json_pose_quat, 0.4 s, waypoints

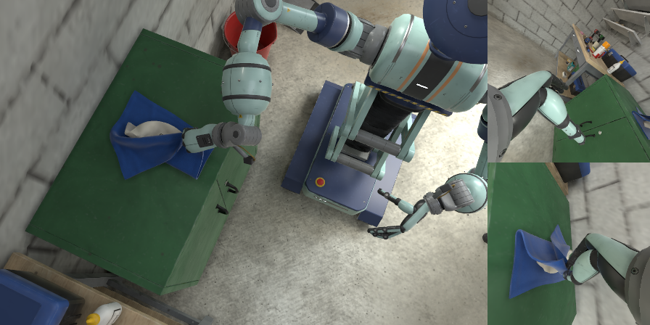R 505 -541 1013, -38 -49 -78, 73 -68 7, 0, tips 13 37 123, 17 53 124, 6 45 62, -10 43 56. L 479 27 927, 7 -93 -36, -97 -14 19, 96, tips 15 12 123, 21 -106 124, 4 -106 125, -13 -107 122. Camera 784 -255 2058, -24 -11 -96, -40 91 -1
{"right": {"position": [0.505, -0.541, 1.013], "rotation": [0.159, 0.871, 0.366, -0.288], "gripper": 0.000, "thumb": [0.013, 0.037, 0.123], "index": [0.017, 0.053, 0.124], "middle": [0.006, 0.045, 0.062], "ring": [-0.010, 0.043, 0.056]}, "left": {"position": [0.479, 0.027, 0.927], "rotation": [0.425, 0.657, -0.499, 0.373], "gripper": 0.096, "thumb": [0.015, 0.012, 0.123], "index": [0.021, -0.106, 0.124], "middle": [0.004, -0.106, 0.125], "ring": [-0.013, -0.107, 0.122]}}

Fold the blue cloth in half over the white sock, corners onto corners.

{"right": {"position": [0.504, -0.540, 1.011], "rotation": [0.157, 0.872, 0.361, -0.290], "thumb": [0.016, 0.047, 0.120], "index": [0.017, 0.047, 0.122], "middle": [0.006, 0.045, 0.063], "ring": [-0.010, 0.042, 0.056]}, "left": {"rotation": [0.425, 0.656, -0.499, 0.374]}}
